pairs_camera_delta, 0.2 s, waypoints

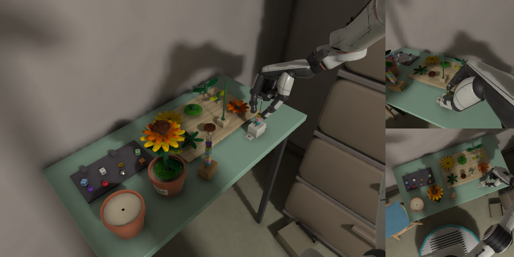R 212 -58 829, -35 88 33, -69 -47 55, 6, tips 22 47 177, 22 86 178, 9 62 105, -14 57 94, -30 56 85. Base. Camera 1368, -2 -74 -67

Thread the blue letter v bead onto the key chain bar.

position x=-6 y=-19 z=-25 rotation rx=-0.1 ry=-0.8 rz=-0.7 grip=-1 thumb thumb_x=+0 thumb_y=+0 thumb_z=+0 index index_x=-1 index_y=-1 index_z=+0 middle middle_x=+0 middle_y=+0 middle_z=-1 ring ring_x=+0 ring_y=+0 ring_z=+0 little little_x=+0 little_y=+0 little_z=+0 | base forward=+0 left=+0 turn_left=+0.0
